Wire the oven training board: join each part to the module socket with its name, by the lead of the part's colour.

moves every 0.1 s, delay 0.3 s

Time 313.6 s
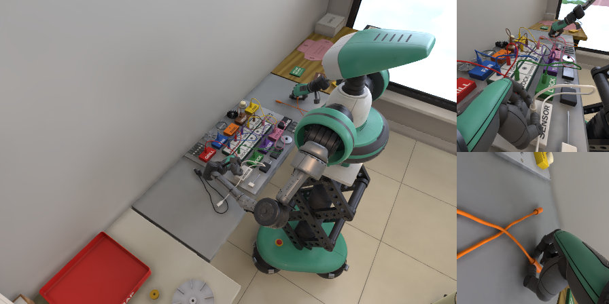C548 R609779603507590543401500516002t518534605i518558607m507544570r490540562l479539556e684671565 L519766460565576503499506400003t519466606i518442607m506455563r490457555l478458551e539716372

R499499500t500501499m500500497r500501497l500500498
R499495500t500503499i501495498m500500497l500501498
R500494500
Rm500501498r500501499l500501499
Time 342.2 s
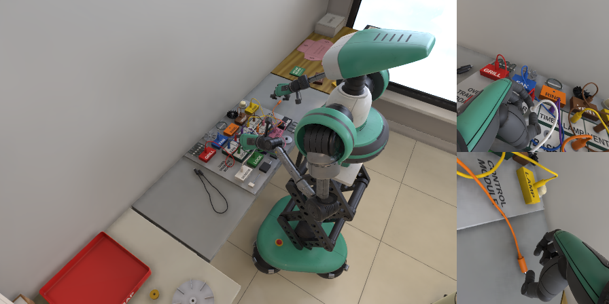C548 R581771593507590543401500514017t517524606i517569608m506543574r490541566l479539560e677689567 L525757505500564577600500500001t517465606i518442608m507455562r490457556l478458550e592741394

hold
hold
hold
R499504499500498500500 L500505498e497499495
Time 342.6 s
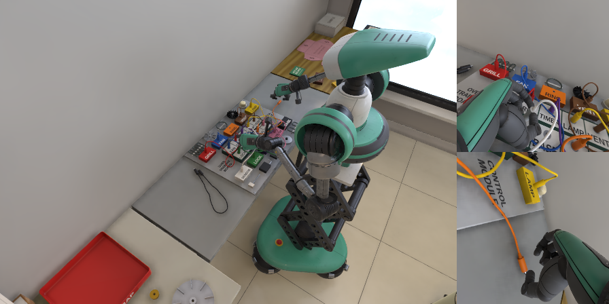C548 R581771593507590543401500514017t517524606i517569608m506543574r490541566l479539560e677689567 L525758505500564577600500500002t517466606i518442609m507455562r490457556l478458550e592741394

R498509498500497500500 L501510497e495499491
R498514498 L500512497e493499491
R499516499 L500510499t501493497i501507496e493499494
R500513500 L498508501t501494498i501506497e494500497
R500510500 L498508502t501493497i501507496
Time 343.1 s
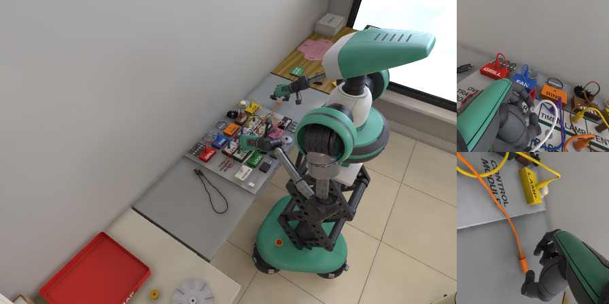C548 R580773593506590543401500512017t517524606i517569608m506543574r490541566l479539560e677690566 L525759505500564577600501500002t517466606i518442609m507455562r490457556l478458550e591741393

L497507502t502492497i502508496
L498506502t502490496i502509495
L499506500t502489495i502510494
L499505498i502511493
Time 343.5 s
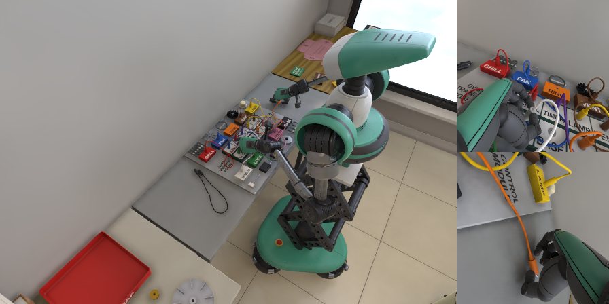C548 R580778592505590543401500512017t517524606i517569608m506543574r490541566l479539560e676694565 L524762505499565576600501500002t517466606i518443609m507455562r490457556l478458550e589741392

L499504496t501488494i502512493
L499503495
L499503494
L499504494
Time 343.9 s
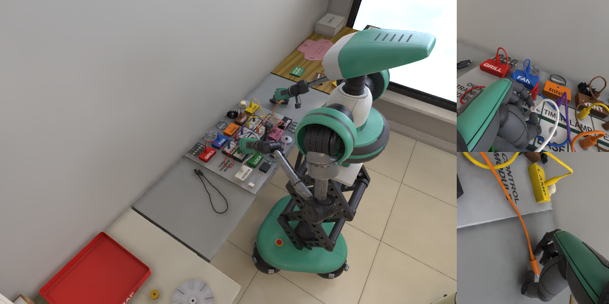C548 R580778592505590543401500512017t517524606i517569608m506543574r490541566l479539560e676694565 L524764505499565576600501500001t518465606i520443608m507455562r490457556l478458550e589741392

L499504495
hold
hold
hold
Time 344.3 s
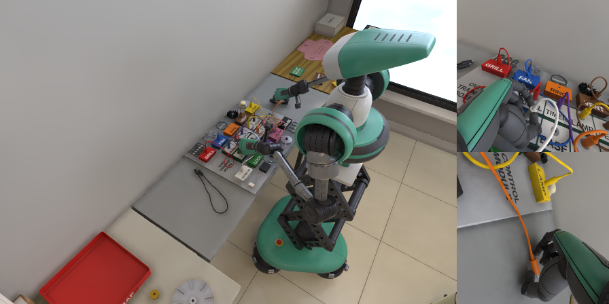C548 R580778592505590543401500512017t517524606i517569607m506543574r490541566l479539560e676694565 L524763503499564577600501500001t518465606i520443608m507455562r490457556l478458550e589740390

hold
hold
Rt500502500i500499501 L499504495497500499500
Rt501505500i501495500 L499503494494500499500
L499504495494500500500
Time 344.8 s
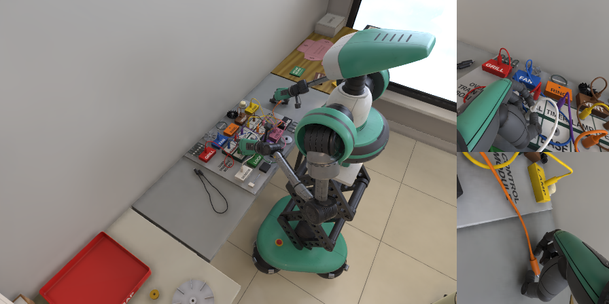C548 R580778592505590543401500512017t517524606i517569607m506543574r490541566l479539560e676694565 L524763503499564577600501500001t518465606i520443608m507455562r490457555l478458550e589740390

Ri500495500 L499505498
Rt500502500i500495500 L499507499
L500507500
Rt500502500i501495500 L500507499
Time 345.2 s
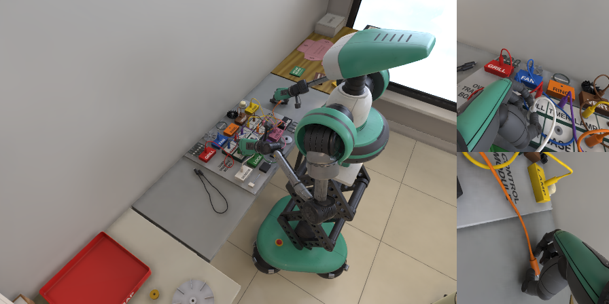C548 R580778592505590543401500512012t518528606i518566607m506543574r490541566l479539560e676694565 L524763502499568573600501500002t518465606i520442609m507455562r490457555l478458550e588741390

Rt500503500i501495500
Rt500503500
Rt500500499i500499499
Rt501504497i501496497m500500498r500500498l500500498
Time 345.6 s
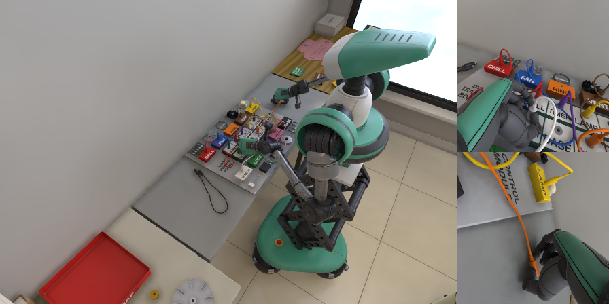C548 R580778592505590543401500512007t518530606i518561607m506543574r490541566l479539560e676694565 L524764502499568573600501500002t519465606i520442609m507455562r490457556l478458550e588741391

Rt501508496i501492496m500500497r500500497
Ri501493497m500500497r500500497l501500497
Rt500503499i500498500m500500497r500500497
Rt500502499i500499500m500500497r500500497l501500498
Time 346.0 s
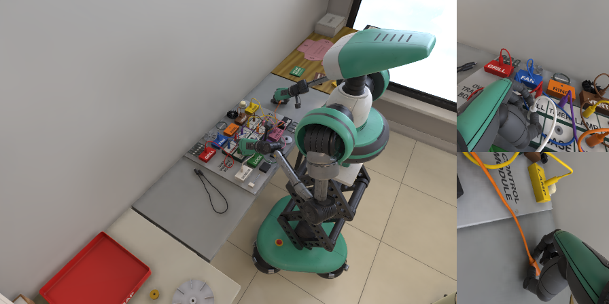C548 R580779592505590543401500512003t518532606i519558606m506544573r490541565l479539559e676694565 L524764502499568573600501500002t519465606i520442609m507455562r490457556l478458550e588741391

R499499500m500500497r500500497l500500498 L499505499
R499497500m500500497r500500497l500500498
R499494500t501504498i501495498m500500497l500500498
R499494500m500500497r500501497l500501498
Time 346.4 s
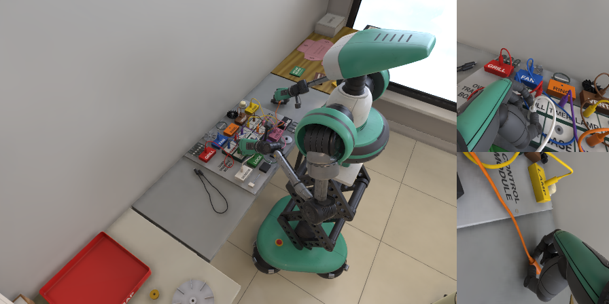C548 R580778592505590543401500512002t517533606i518558607m506544570r490540561l480539556e676694565 L524764502499569573600501500002t519465606i520442609m507455562r490457555l478458550e589741391

R499497500
Ri501495499m500501498l500501498
hold
Rm500501498r499501499l500501499
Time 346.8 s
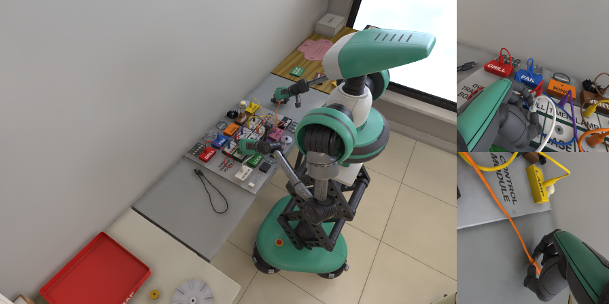C548 R580777592505590543401500512002t518534606i519558607m506544565r491541558l479540553e676693566 L524764502499569573600501500002t519465606i520442609m507455562r490457555l478458550e589741391

hold
hold
R498500500
hold
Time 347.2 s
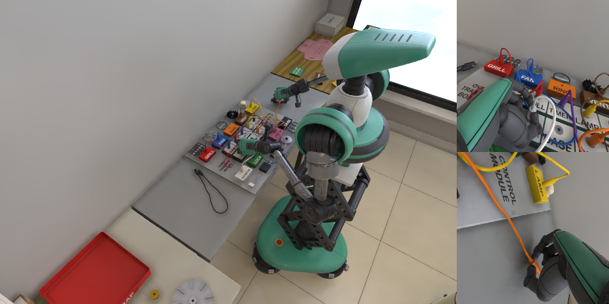C548 R580777592505590543401500512003t518533606i519558608m506545563r490542556l478541551e676693566 L524764502499569573600501500002t519465606i520442609m507455562r490457555l478458550e589741391

hold
hold
L499503499t500489495i501511494m500500501r500500501l501501501
L499502499498500499500t499495497i500505496m500501505r500500503l501502503
L499502500492500499500t499501500i499498499m500501506r500502508l501502506
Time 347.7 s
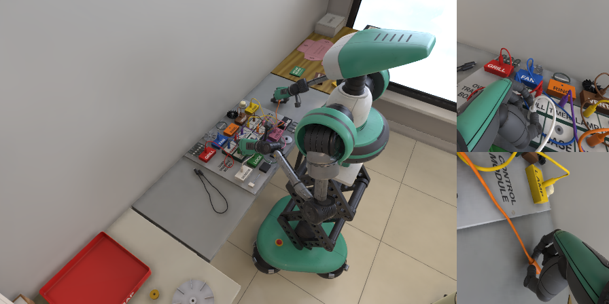C548 R580777593505590543401500512003t518533606i519558608m506545563r490542556l478541551e676693566 L524764502499569573600501500002t519465606i520442609m507455562r490457555l478458550e589741391

L499502501486501499500t499504500i499495499m500502508r500502505e486505512
L499501501482501499500t499504501i499495500m500501507r499501504l500501504e477506515
L499499502480501499500t499503501i498496500r499500504e470506517
L499495502480500499500i498497500r500500504l500500502
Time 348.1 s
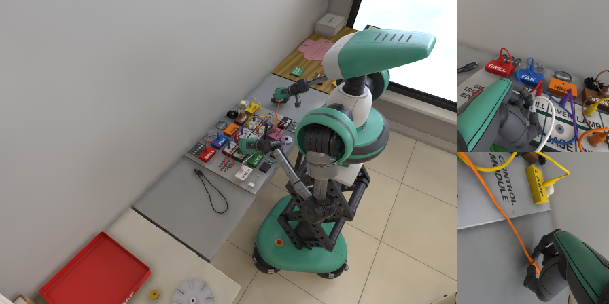C548 R580777592505590543401500512003t518533606i519558608m506545563r490542556l478541551e676693566 L524765502499575566600501501004t518467606i519440608m507457569r490459561l479460556e587742393

L500491502480500499500i498498500r500500504l500500502e472504526
L500487502480500499500t500499500r500500502e467502527
L500485501481501500500e463499526
L500489501485501499500i499500501e471498522
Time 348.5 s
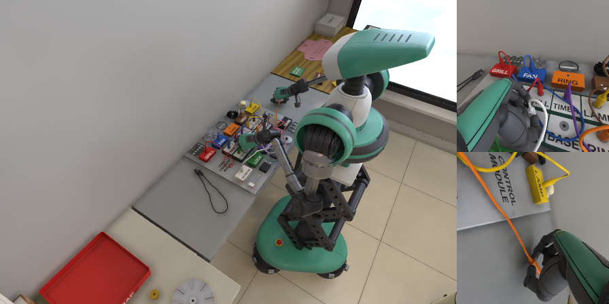C548 R579777592505590543401500512003t518533606i519558608m506545563r490542556l478541551e676693566 L524765502500589546600500501008t517470607i518436607m507457574r490460565l478460558e579744399

L500495501489500499500e479497515
Li499501500
L500499500498500500500
Li499502500
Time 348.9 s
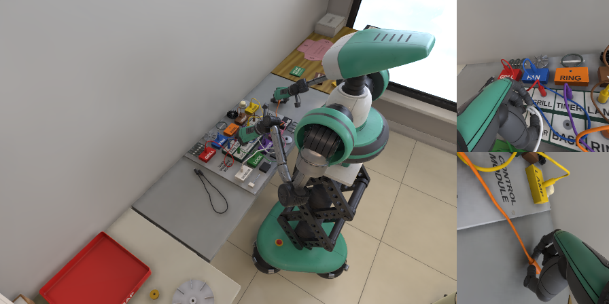C548 R580777592505590543401500512003t518533606i519558608m506545563r490542556l478541551e676693566 L524760502500597523600500500008t517469607i517435608m507457574r490460567l478461559e565744411

Li499502500
hold
L500500500498500500500i500502499r500500499
L501499499494500500500t501497498i501504498
L501498500490500500500t500499500i500503500
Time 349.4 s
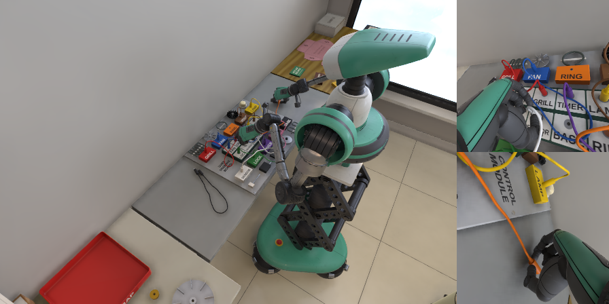C548 R580777592505590543401500512003t518533606i519558608m506545563r490542556l478541551e676693566 L524760501500598521600500500007t517469607i518437608m507457574r490460567l478461559e564743411

L500500501489501500500t500496500i500504500
L500503501492501500500
L500505500496500500500t500498500i500501500
L500505500t500498498i500503498r500500499
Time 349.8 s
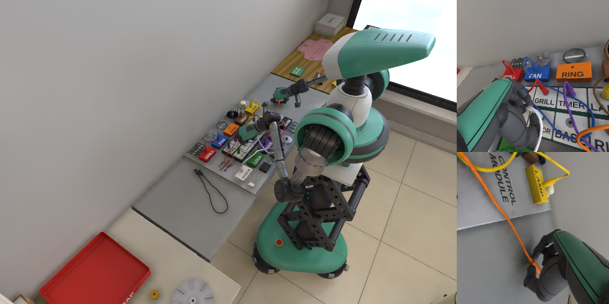C548 R580777592505590543401500512003t518533606i519558608m506545563r490542556l478541551e676693566 L525760501500599514600500501003t518467606i518440607m507457574r490460566l478461559e563743414

L500504499t500501500i500501500r500500501
L500506499t500501500i500501500r500500501
L500510499t501497499i501504499m500499498r500500498l501500498
L501514499t501493497i501507497m500500497
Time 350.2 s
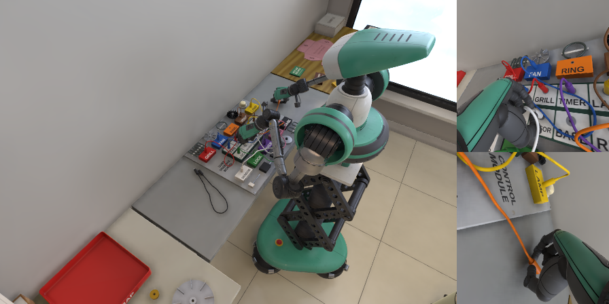C548 R580777592505590543401500512003t518533606i519558608m506545563r490542556l478541551e676693566 L524762501500600506600500500000t518464605i519444607m507457574r490460565l478461559e562743417

L501517499499500499500m500500497r500500497l501500497
L500516499m500500497r500500497
L501515499m500500497r500500497l501500498
Lt501492498i501509497m500500497r500500497l500500498
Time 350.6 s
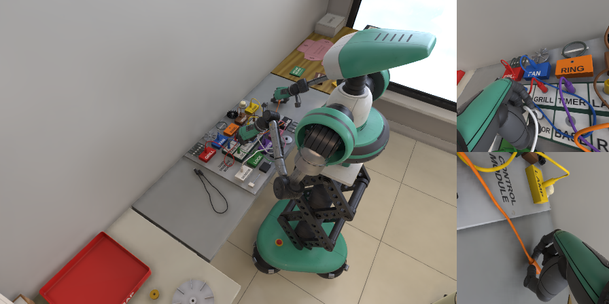C548 R580777592505590543401500512003t518533606i519558608m506545563r490542556l478541551e676693566 L524763501499600507600501500000t518464604i519445606m507456572r490460564l479461558e563743416

Lm500500497r500500497l500500498
Lm500500497l500499498
R498498500t502505497i501495497r500501500 L501513499r500500498l500500498
R496488496499500500500t502506497i501493497 L500507499t501496500i501504499m500500501r500500501l501500500
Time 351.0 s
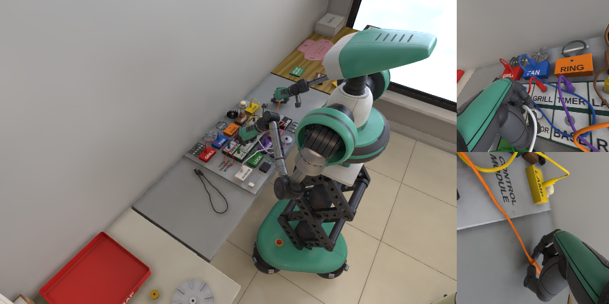C548 R580777592505590543401500512003t518533606i519558608m506545563r490542556l478541551e676693566 L524764501499600508600501501000t518463603i519444605m507457568r490460561l479460555e563743416

R493475490497501500500t501507497 L500501499t500504503i499495502m500500506r500499504l500500503
R489462484492504501500t501508496 L501498496t499510504i498488503m499499507r500500504l500501504
R486455479486506501500 L500496493t499511504i498486503m499499504r500501503
R483454475482508501500i501492496 L500489490t499510503i498489501m500500502r500500502l500500502
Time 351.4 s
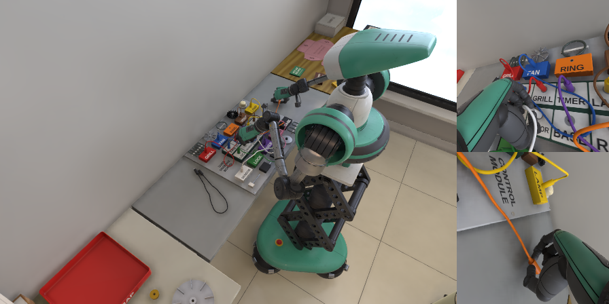C548 R579775592505590543401500512003t519533606i519557607m506545563r490542556l478542551e676693566 L524764501499600507600501500000t518463603i519444605m507457566r490460559l479460553e563743416

R480458473481508502500 L500481488t500504500i499493500m500500502r500500502l500500502
R476471473481509502500i501493497r500501499 L499471483500502500500r500500502e491498493
R473482474482509502500e482523502 L497465479499504501500i500501500m500500502r500500502l500500502e487497490
R468491473482509503500 L493464478497510502500i501503500
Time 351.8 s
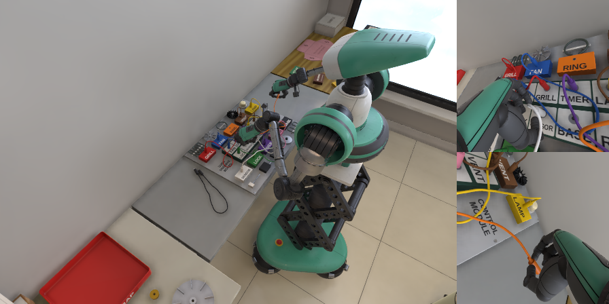C548 R573757582507597524402501521003t518533607i519557607m506545563r490543556l478542551e675687568 L525761498500600506600500500017t517475608i517429608m506456572r490460564l478461557e563743415

R464494470483509504500 L490470479496515503500i501503500l501500501
R460497467483510505500 L486480482495519504500i500502500
R458496466484510505500 L483489485495520504500
R457496466484509506500 L480496487495520504500
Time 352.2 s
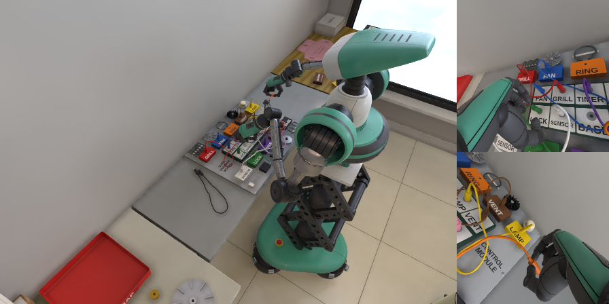C548 R563750572504600502405504530003t518533607i519557608m506545563r490543556l478542551e669694569 L523749491499600505600501494018t517476607i517429608m506456574r490460566l478461559e558742411

R457496466485509506500t501509495 L477500488496520504500
R457497467486508507500t501508496 L474503487496520504500
R457496468487508508500 L471504486496520503500
R456496468488508509500t501509495 L468504485496520503500
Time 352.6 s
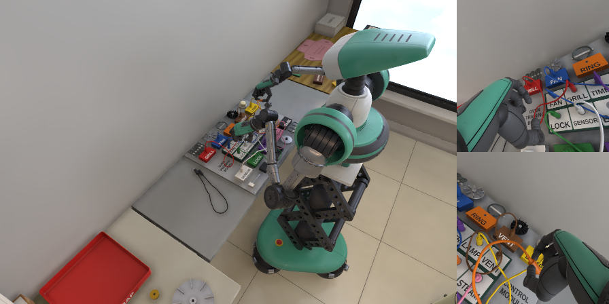C548 R544748556495597476410505543003t518533607i519557608m506545563r490543556l478542551e651712565 L515743484493600498593506464017t517475607i517431608m506456575r490460566l479461560e550737399

R456496468489508510500t501510494i501491495 L467504484497520503500
R456497469489507511500t502512493i502490494 L467504483497520504500
R458498471489507512500t502514492i503488493 L467504483497520504500
R464506475489506513500t502515492i503487493 L467504484497520504500
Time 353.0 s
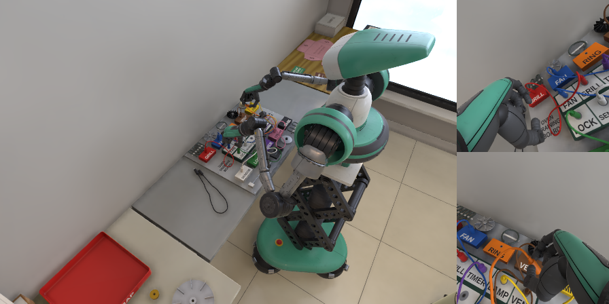C548 R528747545483591462414505551003t518533607i519557608m506545563r490543556l478542551e641719560 L504744479488599496581507442017t517475607i517431608m506456575r490460566l479461560e546732389

R471516480489506513500t502517491i503486492 L468505485497520503500
R481527488489506514500 L469505485497520503500
R489532494490505513500 L470505486498520503500
R496530498493503510500 L472506486498520504500
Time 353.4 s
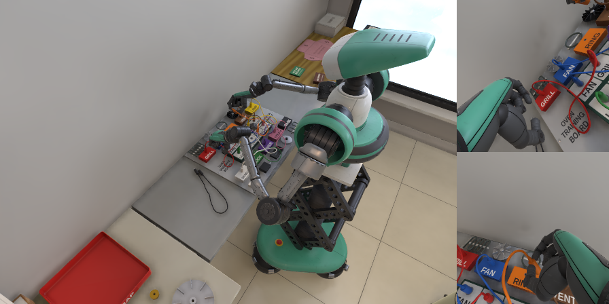C548 R508747532463578450419499559002t519534607i518557607m506545563r490543556l478542551e629729548 L489746472480598495558508419017t517475607i517431608m506456575r490460566l479461560e540721376

R500523500 L474506487498520504500
R501513501499501502500 L475506488498520504500
L476507489499520504500
L479508490499520504500
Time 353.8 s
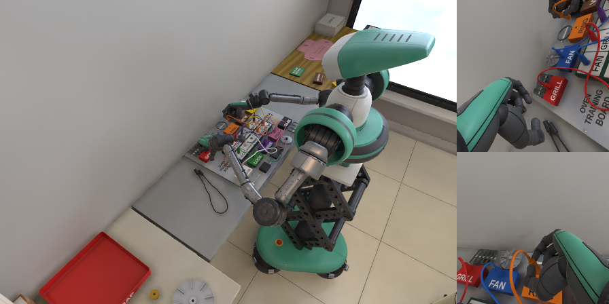C548 R503756529450566444423495563002t519534607i518557607m506545563r490543556l478542551e631733543 L478748467476597498536507407017t517475607i517431608m506456575r490460566l479461560e537715372

Rt501512493i502489494 L482508492499520504500
Rt500507496i501493497l500501499 L486507494499521504500
L490507495499521504500
L494506497499521505500
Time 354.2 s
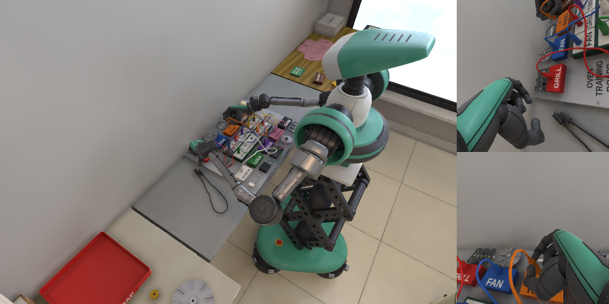C548 R503759529448565444423494564002t519534607i518557607m506545563r490543556l478542551e632734542 L467751463470595504505506400017t517475607i517431608m506456575r490460566l479461560e533710372

L498506499499520505500
L501511500499520505500
L504518501499519505500
L505526501500519505500
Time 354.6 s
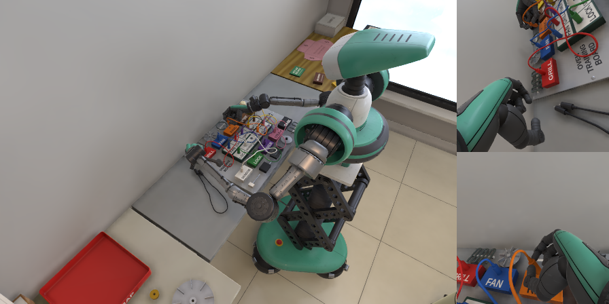C548 R503759529448565444423494564002t518534607i518557608m506545563r490543555l478543550e632734542 L463754462466593513476504403017t517475607i517431608m506456575r490460566l479461560e531711375

L505529501500517505500
L504527501500511503500
L502521501500505502500
L500511500
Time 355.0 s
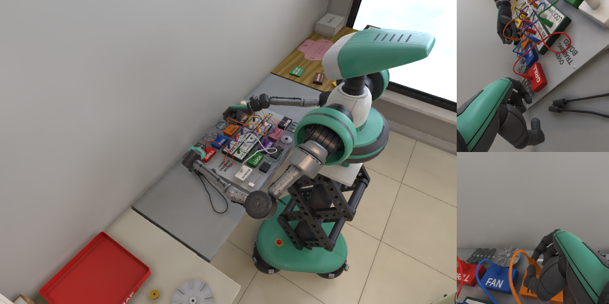C548 R503759529448565444423494564002t518534607i518557608m506545563r490543555l478543550e632734542 L464762463464591522451502413017t517475607i517431608m506456575r490460566l479461560e531714379

hold
L500500499
hold
hold
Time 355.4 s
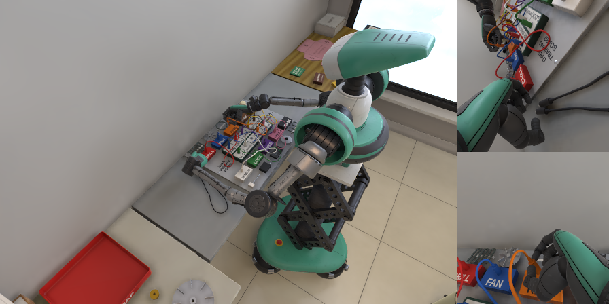C548 R503759529448565444423494564002t518534607i518557608m506545563r490543555l478543550e632734542 L465769463463590525445500417017t517475607i517431608m506456575r490460566l479461560e531716381

hold
hold
R501500500e501498503
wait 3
R501502500
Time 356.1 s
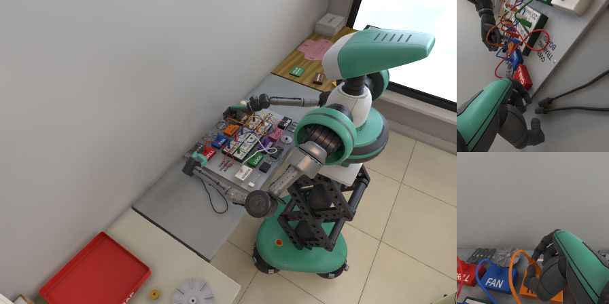C548 R503759529448565444423494564002t518534607i518557608m506545563r490543555l478543550e632733542 L465769463463590524445500417017t517475607i517431608m506456575r490460566l479461560e531716381

R502505500
R502507500
R502506500t501509495i502493496l500499501
R501504500t501510494i502491495
Rt501512493i502489494
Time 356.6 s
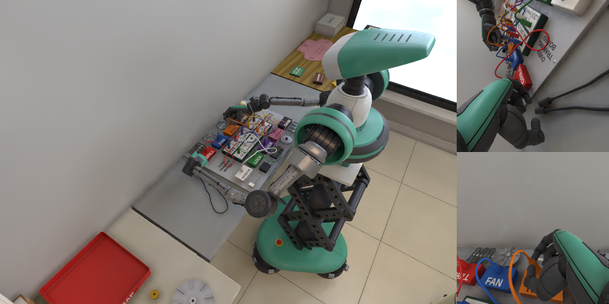C548 R503761529448565444423494564002t518534607i518557608m506545563r490543555l478543550e632734542 L465769463463590524445500417017t517475607i517431608m506456575r490460566l479461560e531716381

Rt502513493i502488493
Rt502515492i503487492
Rt502517490i503486491
R500500499t502515491i503487492 L499498500498502500500t499506500i499494500
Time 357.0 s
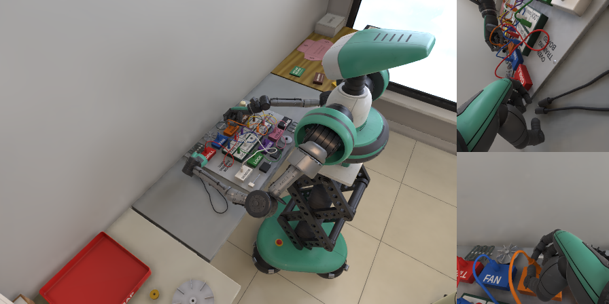C548 R504762529448565444423494564002t518534607i519557608m506545563r490543555l478542551e633734542 L465769463463590524445500417017t517475607i517431608m506456575r490460566l479461560e531716381

R500501499t502514492i503488493 L497496498494504499500t498511503i498489503
R499503499t501513493 L496494497492505499500t497515511i498485512
R497505500t501509495i502492496 L495494497491506499500t499513514i499487514
R497506500t501510495 L495494497491506499500
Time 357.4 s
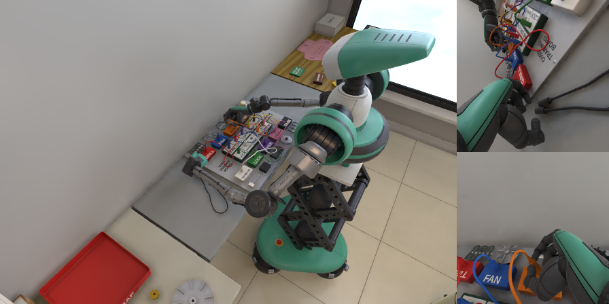C548 R504762529448565444423494564002t518534607i519557608m506545563r490543555l478542551e633734542 L465769463464590524444500417019t517477607i517429608m506456575r490460566l479461560e531716381

R497505500t501508496 L495494497491506499500t499503504
R499503500t500505498i500495498 L495494496491506499500t499500501
R501502501 L496494497491506499500t501500500
R503503503t500506497 L495494497491505499500t501501500
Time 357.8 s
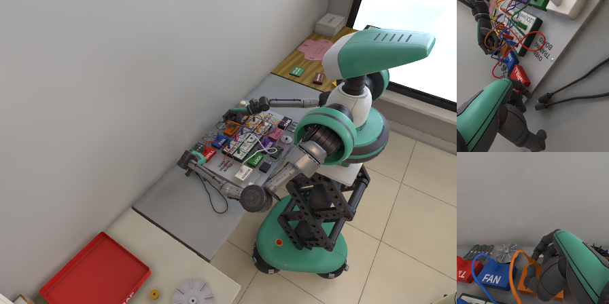C548 R503764528448565444423494564002t518534607i519557608m506545563r490543555l478542551e632734541 L463767461466593516438491422045t515494621i515411622m506456575r490460566l479461560e526714385

R505502504t501507496i501494496 L495494498491505499500
R506502504t501508496i501493496 L496499498493505499500
R506502505t501509495i502492496 L498507499t499501500
R505503504t501510495i502491496 L500513500
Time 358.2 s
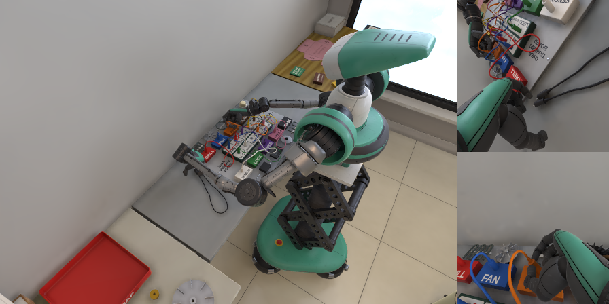C548 R503764529448564444423494564002t518533607i518557608m506545563r490543555l478542551e632734542 L461765459468595506431481430045t515494622i515412623m506456575r490460566l479461560e521711391

R504502503t501511494i502490494 L501512500
Rt500511494 L501510500
L501509500
L499509499499500500500i500496500
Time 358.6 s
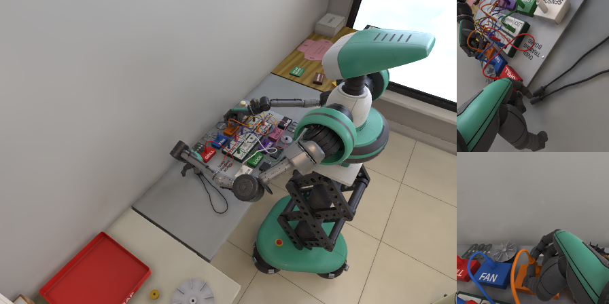C548 R504765530448564444423494564002t519534606i519557608m506545563r490543555l478542551e633734542 L460767459469595502428478434046t515495622i515412623m506456575r490460566l479461560e521711394

L496507498i501493500
L493506495i501492500
L489504493i501494500
L487501493i500499500
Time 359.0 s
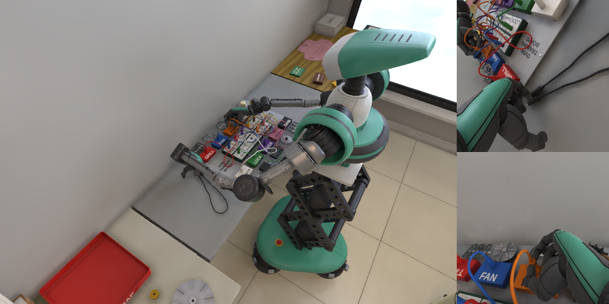C548 R505764530448564444423494564002t519534606i519557608m506545563r490543555l478542551e633733542 L460769458469595503429479433044t514495622i514416622m506456575r490460566l479461560e521711395

L487499493t501500500i500502500
L491495495
L496488498t499500500
L500487501502499500500t500497496i500507492
